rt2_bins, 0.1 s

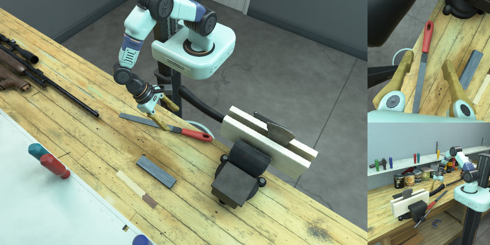R 126 -267 971, 51 23 -83, 26 -96 -11, 66. Camera 436 -593 1632, -33 43 -84, 80 59 -1

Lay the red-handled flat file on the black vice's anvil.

0 138 134 116 130 121 129 96
